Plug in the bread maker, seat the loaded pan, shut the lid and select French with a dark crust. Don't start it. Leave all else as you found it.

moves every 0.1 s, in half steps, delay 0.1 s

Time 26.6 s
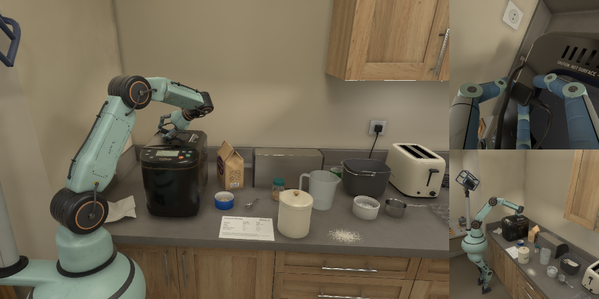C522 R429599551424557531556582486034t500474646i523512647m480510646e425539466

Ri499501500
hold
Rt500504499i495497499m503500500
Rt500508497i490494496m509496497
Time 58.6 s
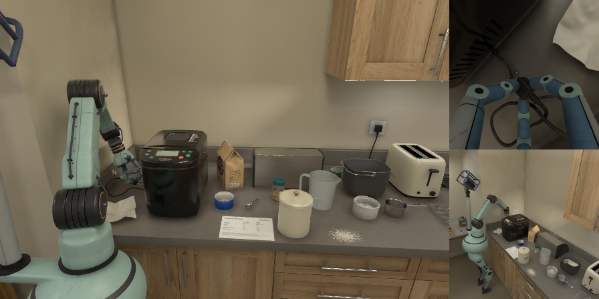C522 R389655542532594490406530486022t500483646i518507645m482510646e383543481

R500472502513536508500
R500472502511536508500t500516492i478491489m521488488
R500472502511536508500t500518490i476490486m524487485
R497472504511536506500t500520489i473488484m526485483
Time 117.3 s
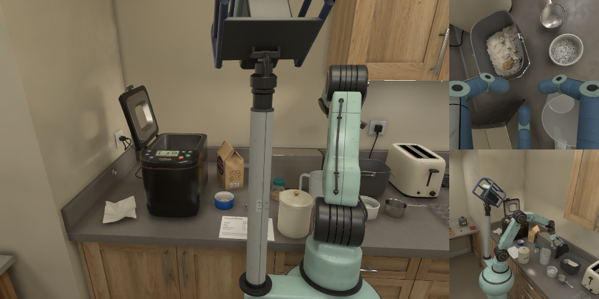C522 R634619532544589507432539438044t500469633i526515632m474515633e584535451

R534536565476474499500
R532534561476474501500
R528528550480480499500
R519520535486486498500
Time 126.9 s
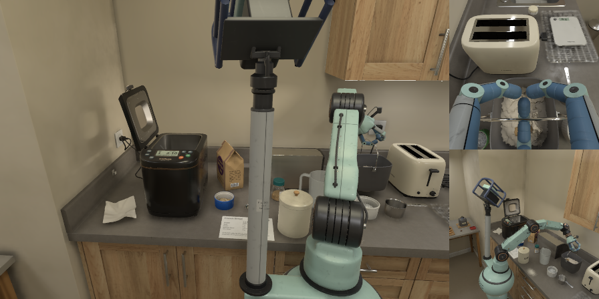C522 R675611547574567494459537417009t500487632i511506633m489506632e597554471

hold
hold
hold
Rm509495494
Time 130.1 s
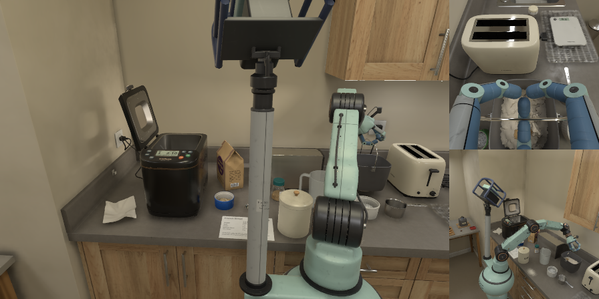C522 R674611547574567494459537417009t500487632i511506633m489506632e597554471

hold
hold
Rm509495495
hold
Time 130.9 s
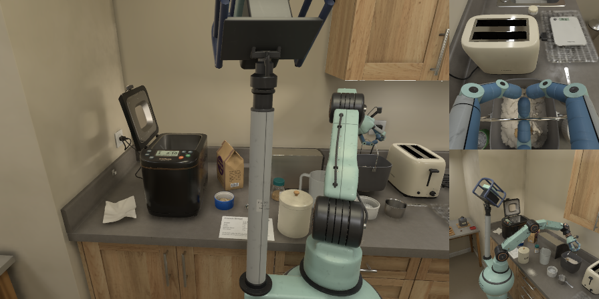C522 R675611547574567494459537416010t500487632i511506633m488507633e597554471

Rm509495493
hold
hold
hold
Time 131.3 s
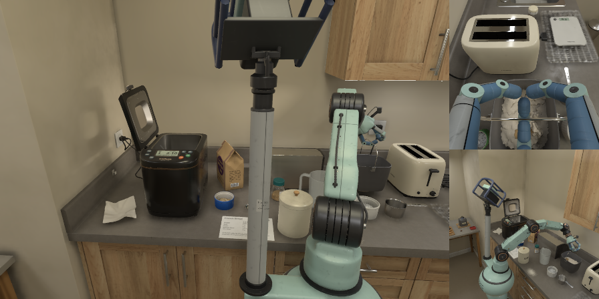C522 R674611547574567494459537417010t500487632i511506633m489507633e597554471

Rm509495493
hold
hold
hold
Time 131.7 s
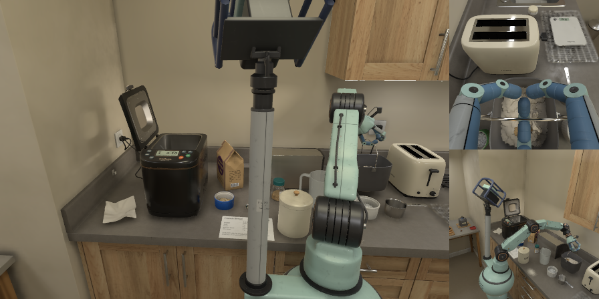C522 R675611547574567494459537417009t500487632i511506633m489506632e597554471

hold
hold
hold
hold
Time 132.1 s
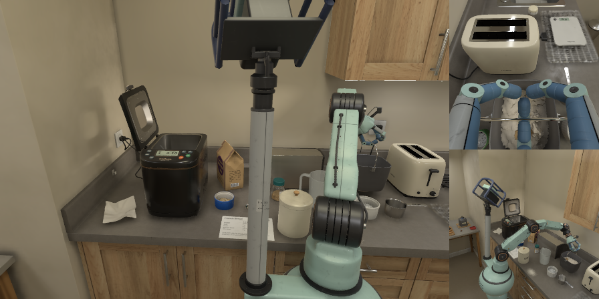C522 R674611547574567494459537417009t500487632i511506633m489507632e597554471

hold
hold
hold
hold
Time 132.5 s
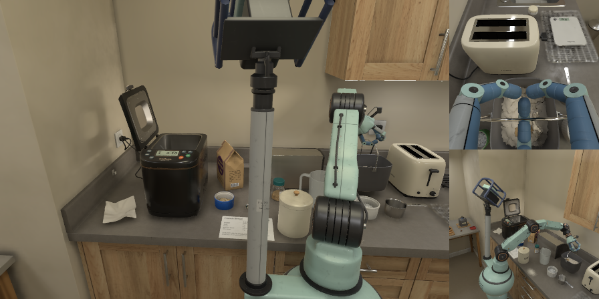C522 R675611547574567494459537417009t500487632i511506633m489507632e597554471

hold
hold
hold
hold
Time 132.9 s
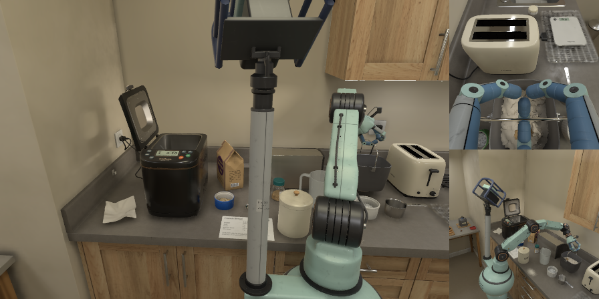C522 R674611547574567494459537417009t500487632i511506633m489507632e597554471

hold
hold
hold
hold
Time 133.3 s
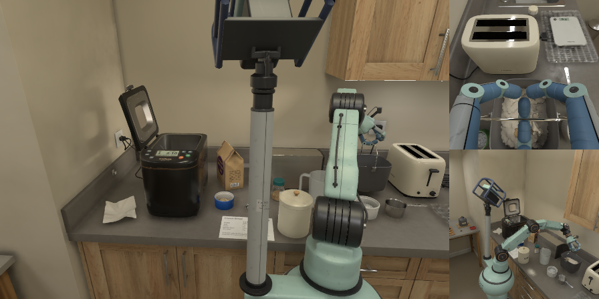C522 R675611547574567494459537417009t500487632i511506633m489507632e597554471

Rm509494494
hold
hold
R497492495500496502500
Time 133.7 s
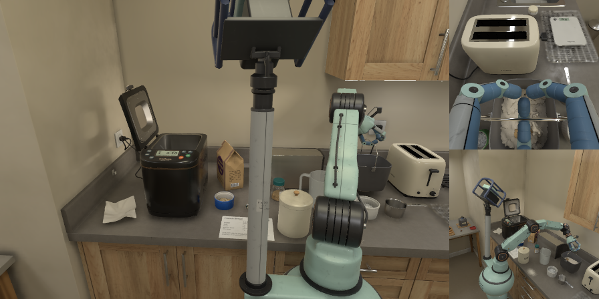C522 R675611547574567494459537417009t500487632i511506633m488506633e597554471

R499490496500494500500
R501486492500490498500
R502486488500486498500
R502482484501484496500m510495493
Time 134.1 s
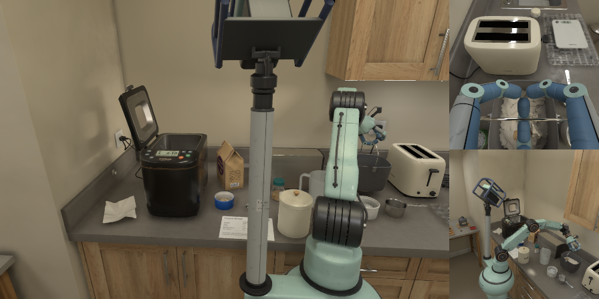C522 R675610546576565498465538414010t500487632i511506633m488506633e596550467

R503476480501482496500
R503468476501480496500
R506464471503478496500
R507460467501480496500
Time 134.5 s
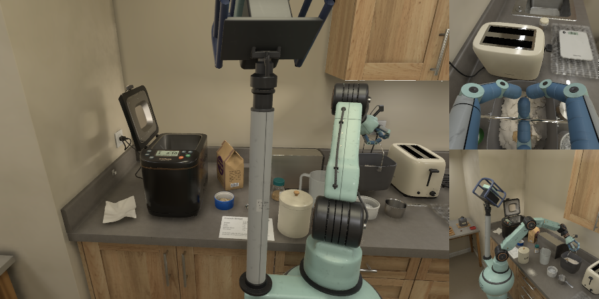C522 R676606543578562507478539411010t500487632i511506633m488506633e594544461

R505456462501484496500
R506450458500490500500
R506446454
R503444448499506506500
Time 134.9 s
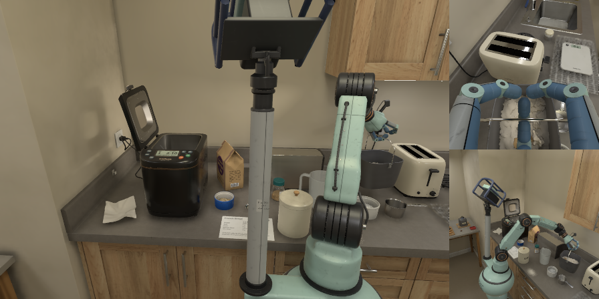C522 R678597535579558518490540409010t500487632i511506633m489507633e592534448

R500446441499514508500
R494450437499524510500
R491454432500532514500
R486462425500542516500
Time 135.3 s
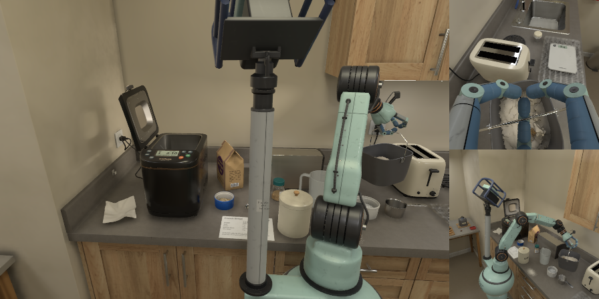C522 R679587522578562508477540411010t500487632i511506633m489507633e589530441

R480468421502548516500
R474478422504554517500m510495492
R469486419504562519500
R464496422504566519500
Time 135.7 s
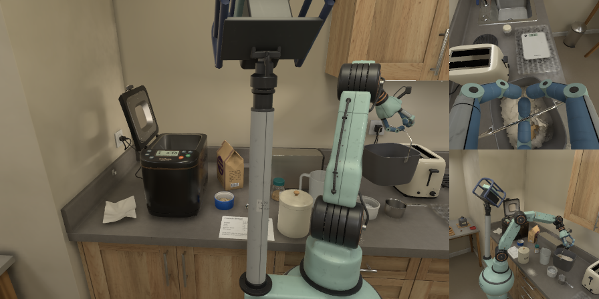C522 R674582505569570483444538427009t500487632i511506633m489507632e589529440

R462502426506568517500m509494493
R457508430508570515500
R455510433508572513500
R451510441509570511500m508494494
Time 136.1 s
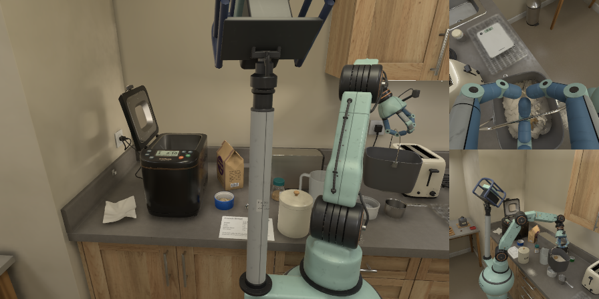C522 R665584488547577457413534465009t500487632i511506633m490507632e592530441

R451510447509572509500
R448510453509572507500
R447510457509572505500m508495495
R449506463510572503500
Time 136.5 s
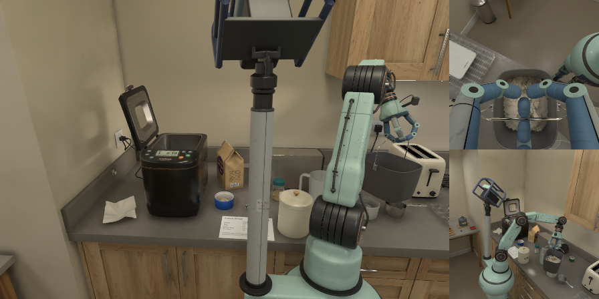C522 R654587477518582445406530515009t500487632i511506633m490506632e594530439

R448504467508572503500
R447500473508572503500
R448498479508572501500
R450492485506572501500m508495494
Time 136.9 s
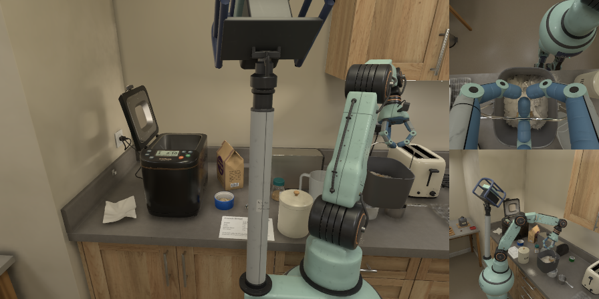C522 R642589470488584448427528562009t500487632i511506633m489506632e594529435

R449490489506570501500
R450482495504572499500m507495494
R452476499504572499500
R455470508504570499500
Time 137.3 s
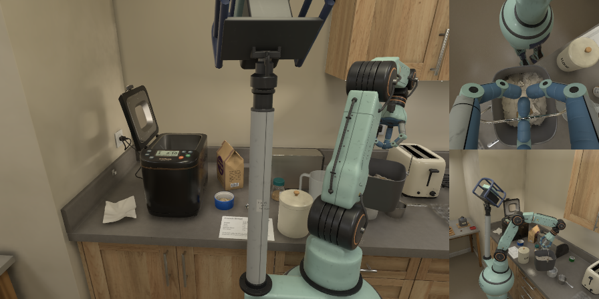C522 R631588469464585462468527591009t500487632i511506633m489506632e592526430

R456464512504570499500
R457456518504570501500m507496494
R458450525502572500500
R459446531502572498500
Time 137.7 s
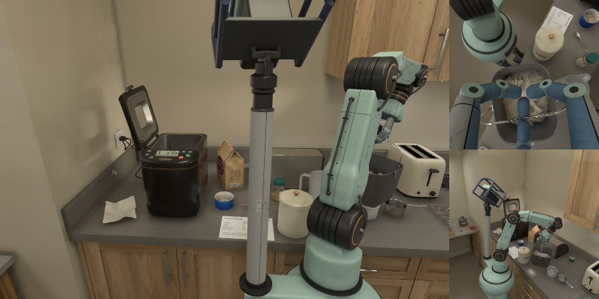C522 R620581473450585486518526595009t500487632i511506633m489506632e587523423

R459444535502570498500m507497494
R458440541502570500500
R458438545502570500500
R457438551502572500500
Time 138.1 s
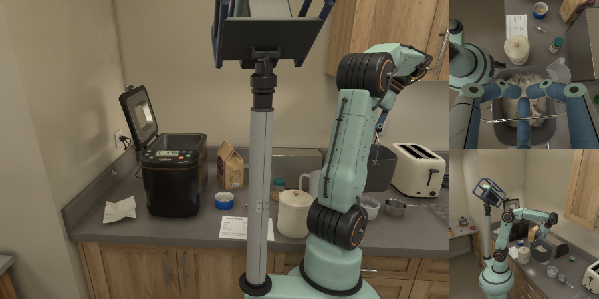C522 R611570482448585513563527573010t500487632i511506633m489507633e578521415

R455438552504570501500
R454436556504572501500
R454438556504570501500
R452440556506568501500
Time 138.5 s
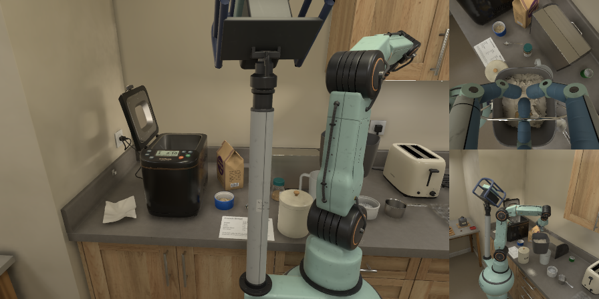C522 R602558495460583539591528532010t500487632i511506633m489507632e569520406

R452440556508568501500
R457444551508564501500
R459448547508558499500
R464456540506550499500
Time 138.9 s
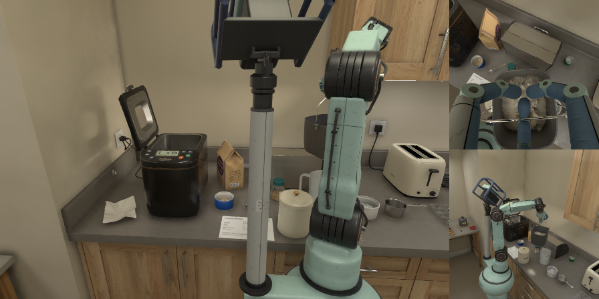C522 R593547508482580557595530488010t500487632i511506633m488507632e566520397

R469460534506544501500m508495494
R476466527506534501500
R481472520504526499500m509495494
R486480512502520498500
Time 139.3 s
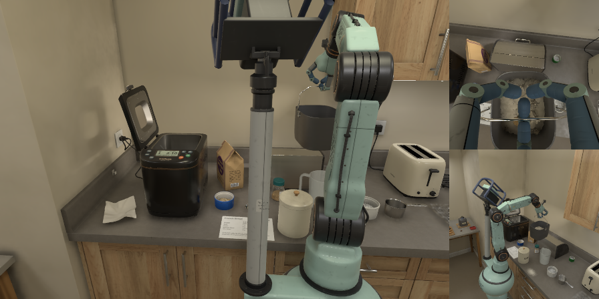C522 R587540516499577564587532462010t500487632i511506633m488507632e570520395

R489484507500514500500
R494488501
R498492498498502500500
Rm510495494
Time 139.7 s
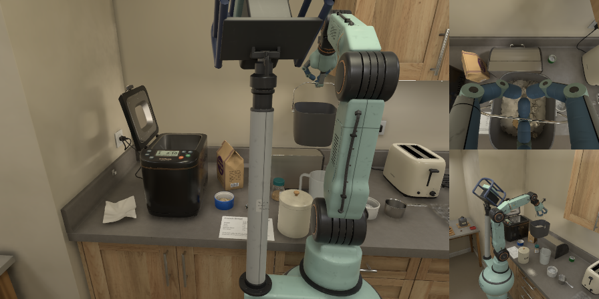C522 R585538518505576565583532455010t500487632i511506633m488507633e571520395

hold
Rm510494494
hold
hold
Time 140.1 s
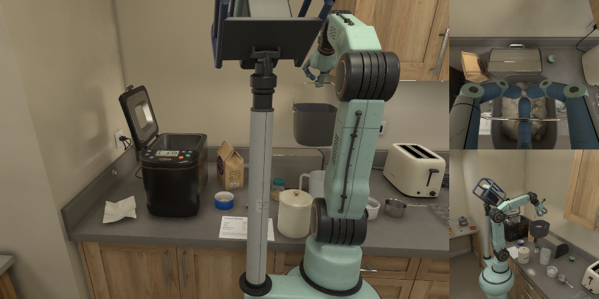C522 R585538517505576565583532455010t500487632i511506633m489507633e571520395

hold
Rm509494493
hold
hold
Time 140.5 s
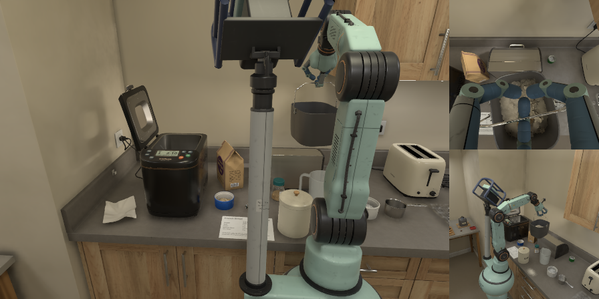C522 R585538518505576565583532455009t500487632i511506633m489506633e571520395

hold
B500501500
Rm510495492 B500504500
B500507500
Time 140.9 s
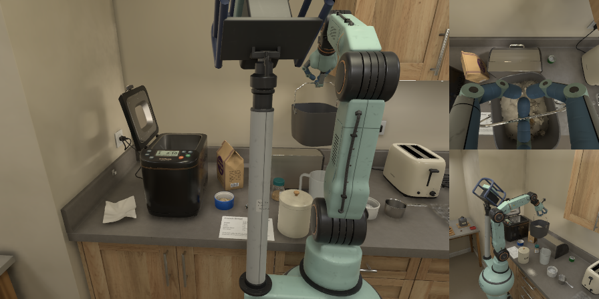C522 R585538517505576565583532455009t500487632i511506633m489506633e570520395

B500510500
Rm509495493 B500512500
B500515500
B500517500
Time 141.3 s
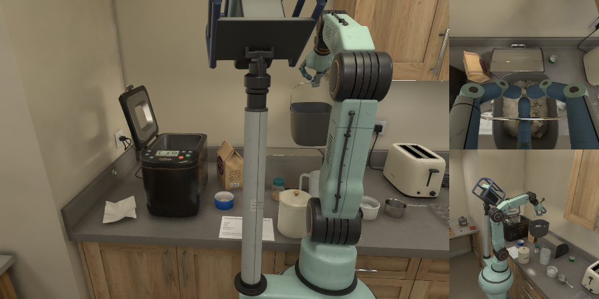C522 R580538518505576565583532455009t500487632i511506633m489506632e565520396

B500520500
B500522500
Rm508495493 B500524500
B500526500
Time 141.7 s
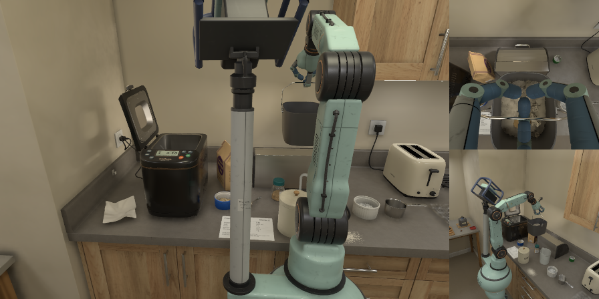C522 R573538519505576565583532455009t500487632i511506633m489506632e558520396

B500528501
B500530501
Rm508495494 B500532500
B500534500
